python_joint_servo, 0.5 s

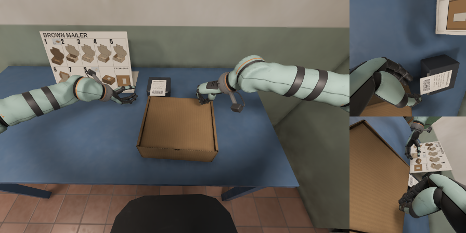R joints 70 66 -65 117 87 -54 17, 476 -120 187, 17 -2 -99, 44 90 5, 0, tips 12 34 103, 18 42 105, 3 41 105. L joints 59 63 -66 96 -100 38 -25, 580 163 144, 59 -79 -14, 9 -11 99, 29, tips 13 -18 105, 17 -60 105, 3 -60 105. Torso joints 274. Base. Head -2 49. Camera 119 -2 592, 58 -2 -81, -3 -100 0
right.servo_j([1.216, 1.150, -1.143, 2.036, 1.521, -0.939, 0.303])
right.gripper.move(0.000)
right.move_thumb(0.012, 0.034, 0.103)
right.move_index(0.018, 0.042, 0.105)
right.move_middle(0.003, 0.041, 0.105)
left.servo_j([1.036, 1.103, -1.148, 1.667, -1.752, 0.669, -0.442])
left.gripper.move(0.029)
left.move_thumb(0.013, -0.018, 0.105)
left.move_index(0.017, -0.060, 0.105)
left.move_middle(0.003, -0.060, 0.105)
torso.move(0.274)
base.move(0.000, 0.000, 0.000)
head.move(-0.029, 0.851)

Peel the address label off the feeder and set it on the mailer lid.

right.servo_j([1.215, 1.150, -1.143, 2.037, 1.520, -0.938, 0.303])
right.move_thumb(0.012, 0.036, 0.103)
right.move_index(0.018, 0.040, 0.105)
right.move_middle(0.003, 0.040, 0.104)
left.servo_j([0.965, 0.962, -1.135, 1.522, -1.704, 0.559, -0.551])
left.gripper.move(0.030)
head.move(-0.028, 0.849)
